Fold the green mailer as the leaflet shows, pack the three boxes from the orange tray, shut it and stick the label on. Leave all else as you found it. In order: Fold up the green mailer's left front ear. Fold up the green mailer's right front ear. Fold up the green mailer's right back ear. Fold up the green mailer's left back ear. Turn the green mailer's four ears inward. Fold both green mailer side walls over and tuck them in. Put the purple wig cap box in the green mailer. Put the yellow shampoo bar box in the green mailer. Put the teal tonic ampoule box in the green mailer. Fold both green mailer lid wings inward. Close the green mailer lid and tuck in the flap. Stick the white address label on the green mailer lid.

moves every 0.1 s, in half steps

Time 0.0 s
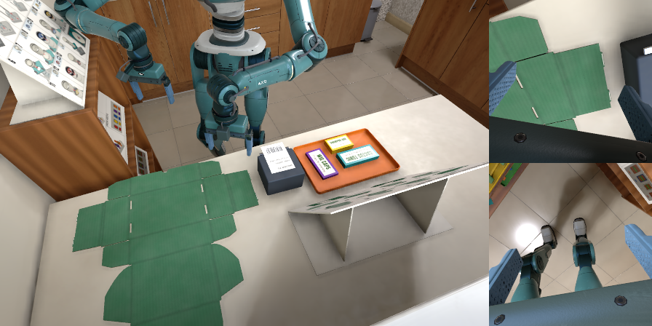C550 R417637436500600499403500523110e356580480 L484648386501600500597499478110e541597434

R500500500500500500460
R518478502500500500460
R544444503500500500460
R562420505500500500460
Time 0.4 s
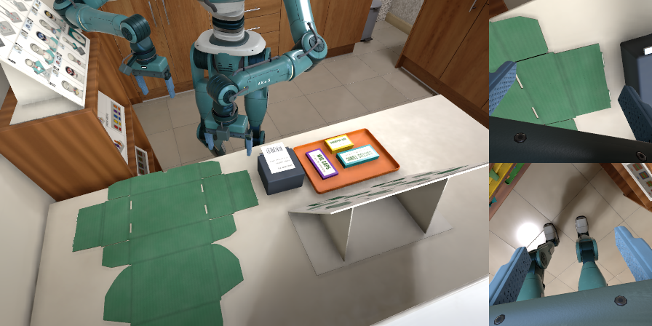C550 R423630436500600499403501523086e358579477 L484648386501600500597499478110e541597434

R568414506501500502460
R567416504
R567416504e547450445
R567416504502502499500e545430449
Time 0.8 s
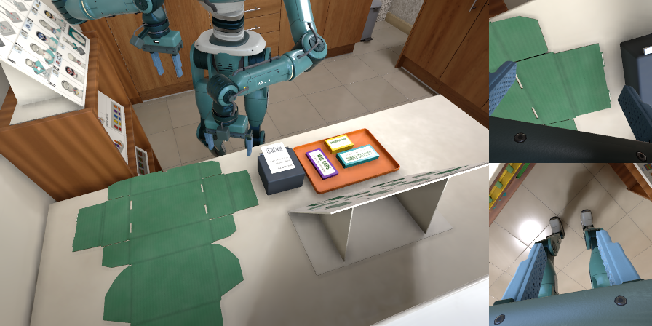C550 R437611438500600499403500523051e367571465 L484648386501600500597499478110e541597434

R567416504e550414452
R550438504e537436469
R521472502e516474488
R503496500
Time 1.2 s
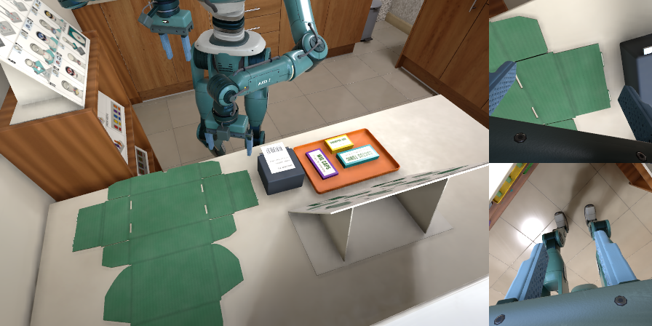C550 R446601438500600500403500524051e374558458 L484648386501600500597499478110e541597434

hold
hold
hold
hold
L499500498498502501500
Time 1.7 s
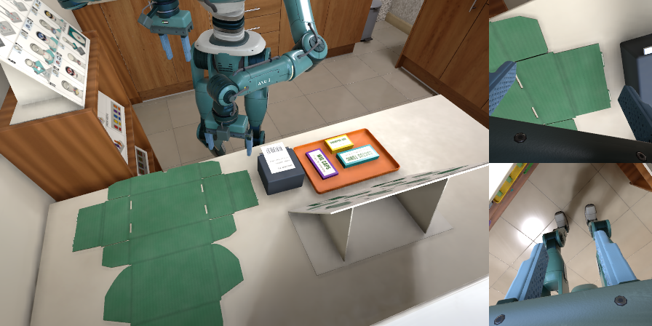C550 R446601438500600500403500523051e374559459 L484648386501600500597499478110e541597434

L497500492496504501500
L497498485490508503500
L494496477485514503500
L491494470481518504500
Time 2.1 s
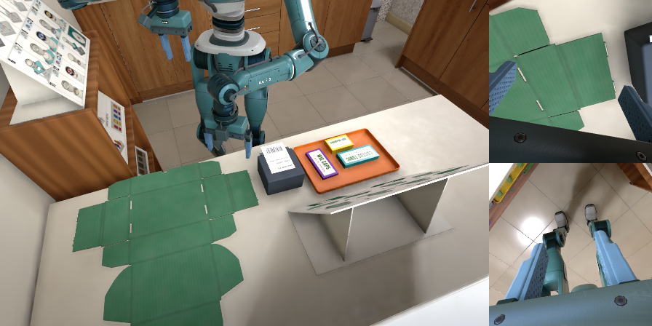C550 R445601438500600500403500523051e374559459 L483648383499600493596499472110e542597434

L489490461475522506500
L486486456470528506500
L484482453465532505500
L479472449459538505500
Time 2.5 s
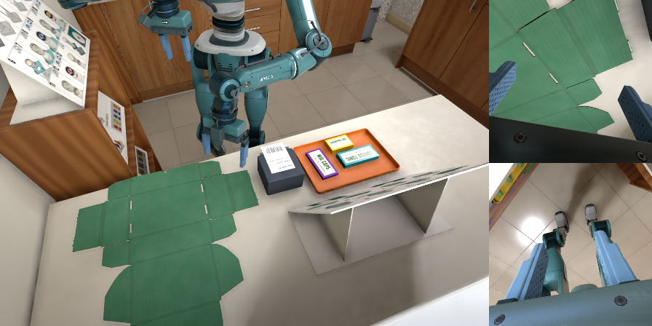C550 R446601438500600500403500523051e374559459 L480645374491596473588495453110e544596434

L475466447455544502500
L469456449450548501500
L463446455446552499500
L459436460440558496500
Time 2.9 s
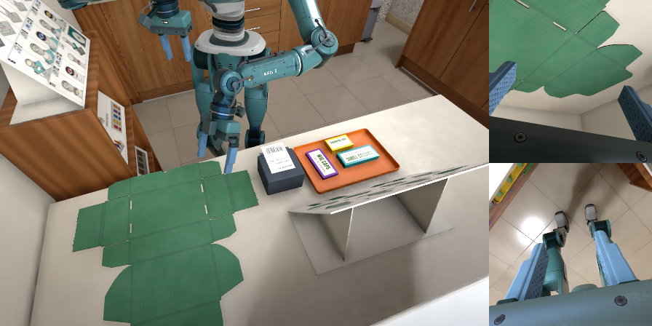C550 R445601438500600500403500523051e374559459 L473636363476581446567474431110e549594434

L454428469435562492500
L448418483429564489500
L444412498424564486500
L443406506416564479500
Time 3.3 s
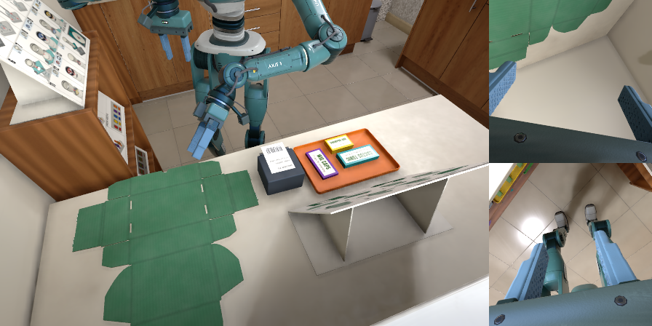C550 R445601438500600500403500523051e374559459 L463619359451550429528432432110e555592435

L449410511411560475500
L459422512413550471500
L470440509419538469500
L473454507425534467500e502490496
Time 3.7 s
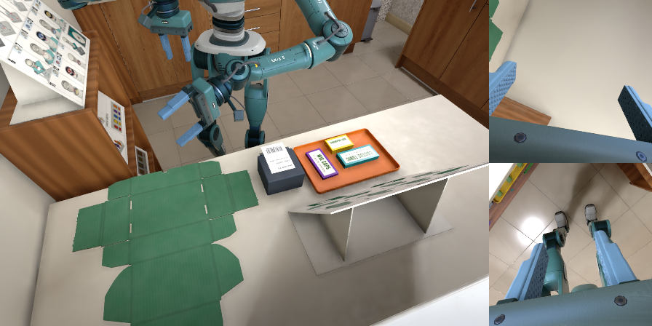C550 R445601438500600500403500523051e374559459 L453602361430518430491402484110e557590435

L475470510429532465500e501486494
L476482517431532461500e498490494
L474494529430536457500e498490494
L467500540427544449500
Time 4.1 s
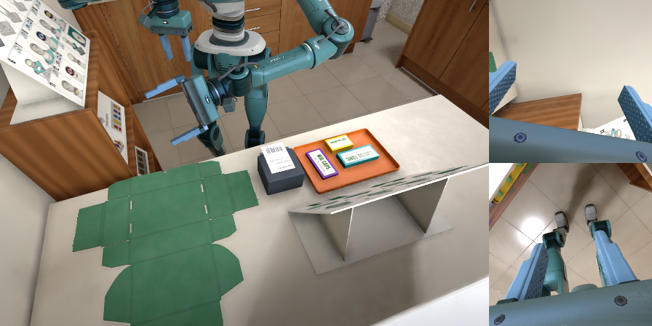C550 R445601438500600500403500523051e374559459 L448598365417506444467414540110e557587434

L467508553423556440500
L474510560426562437500
L492514557434564439500e499444481
L511516551442562438500e500440483
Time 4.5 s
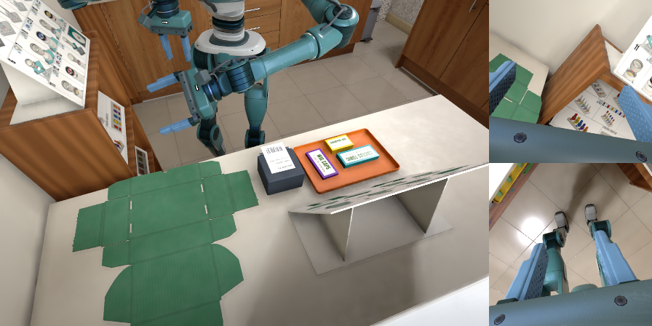C550 R445601438500600500403500523051e374559459 L443600377406525477469467589110e557577430

L532520541447560439500e498436484
L551522530453556440500e502432489
L566520520458552441500e503434493
L580516509464548442500e502440496
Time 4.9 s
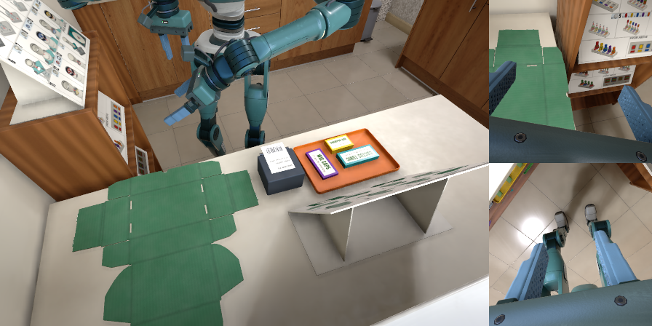C550 R445601438500600500403500523051e374559459 L453604384421561498505510599110e557563427

Re500500500 L590510502469544443500e502442499
L595504496473540445500e500442500
L597496492479536449500e502448503
L596488491484530453500e500452503
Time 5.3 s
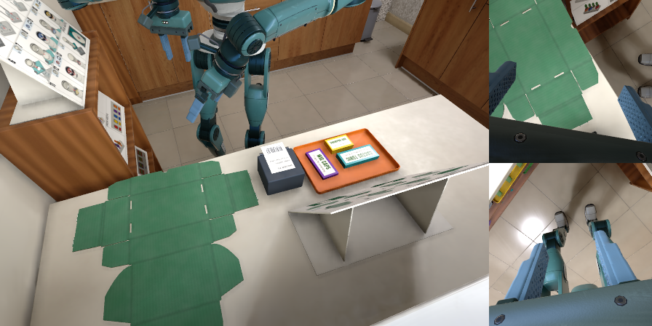C550 R445601438500600500403500523051e374559459 L473605383451587502541520589110e558551428

L592482491488526455500
L586480490491522460500
L579476490493518463500
L570476495497514468500
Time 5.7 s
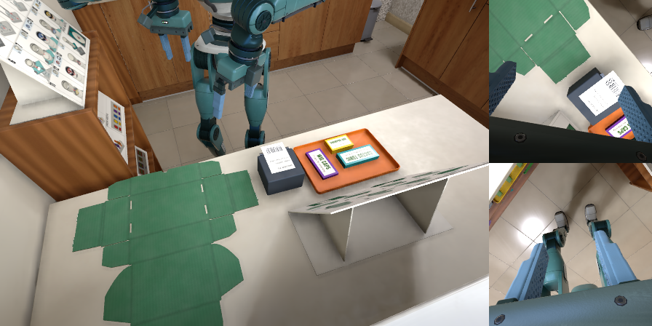C550 R445601438500600500403500523051e374559459 L492601381480598501560511579110e559543429

L558476496498510472500e500470507
L549478497498508477500
L538482498498506484500
L526488499499504488500
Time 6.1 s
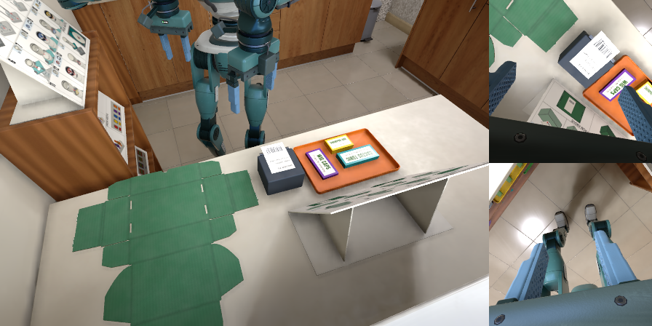C550 R445601438500600500403500523051e374559459 L503596380497600500567502575110e560538431

L514494500
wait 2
L500500500
hold
B500500499
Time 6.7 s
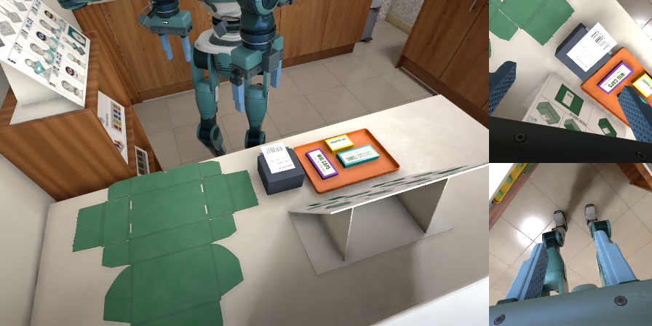C550 R445601438500600500403500524051e374559459 L505595380500600500567500574110e560538431

B501503492
B503508479
B506514464
B508519450
